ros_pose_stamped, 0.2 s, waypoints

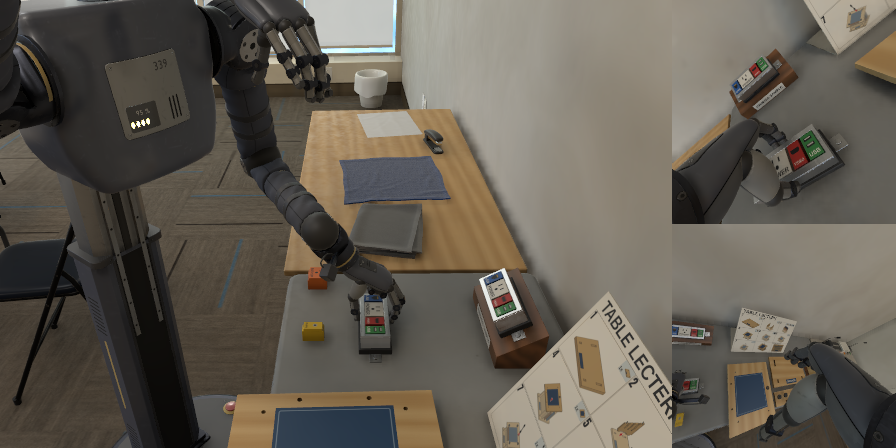R 367 45 1311, 0 0 -100, 100 0 0, 96, tips 15 -12 123, 21 106 124, 4 106 125, -13 107 122, -28 104 102. L 370 253 781, 1 1 -100, -80 -60 -1, 51, tips 14 -13 124, 24 -79 125, 5 -79 125, -10 -43 56, -22 -42 51. Base. Camera 869 -493 1517, -54 68 -50, 79 61 -2
right_pose: {position: {x: 0.3669, y: 0.0455, z: 1.3113}, orientation: {x: 0.707, y: 0.707, z: 0.002, w: 0.000}}
right_gripper: {position: 0.0960}
right_thumb: {thumb_x: 0.0149, thumb_y: -0.0120, thumb_z: 0.1231}
right_index: {index_x: 0.0211, index_y: 0.1056, index_z: 0.1242}
right_middle: {middle_x: 0.0039, middle_y: 0.1063, middle_z: 0.1253}
right_ring: {ring_x: -0.0126, ring_y: 0.1067, ring_z: 0.1216}
right_little: {little_x: -0.0282, little_y: 0.1044, little_z: 0.1022}
left_pose: {position: {x: 0.3703, y: 0.2531, z: 0.7810}, orientation: {x: -0.893, y: 0.449, z: -0.003, w: 0.005}}
left_gripper: {position: 0.0511}
left_thumb: {thumb_x: 0.0138, thumb_y: -0.0125, thumb_z: 0.1240}
left_index: {index_x: 0.0235, index_y: -0.0786, index_z: 0.1249}
left_middle: {middle_x: 0.0054, middle_y: -0.0787, middle_z: 0.1247}
left_ring: {ring_x: -0.0102, ring_y: -0.0425, ring_z: 0.0561}
left_little: {little_x: -0.0220, little_y: -0.0415, little_z: 0.0509}
base: {forward: 0.0000, left: 0.0000, turn_left: 0.000}

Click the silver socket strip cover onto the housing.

right_pose: {position: {x: 0.3706, y: 0.0469, z: 1.3114}, orientation: {x: 0.707, y: 0.707, z: 0.000, w: 0.000}}
left_pose: {position: {x: 0.3691, y: 0.2546, z: 0.7850}, orientation: {x: -0.893, y: 0.450, z: 0.002, w: 0.003}}
left_gripper: {position: 0.0365}
left_thumb: {thumb_x: 0.0198, thumb_y: -0.0621, thumb_z: 0.1065}
left_index: {index_x: 0.0214, index_y: -0.0536, index_z: 0.1195}
left_middle: {middle_x: 0.0054, middle_y: -0.0538, middle_z: 0.1168}
left_ring: {ring_x: -0.0098, ring_y: -0.0423, ring_z: 0.0560}
left_little: {little_x: -0.0214, little_y: -0.0407, little_z: 0.0515}
base: {forward: -0.0001, left: 0.0000, turn_left: 0.000}
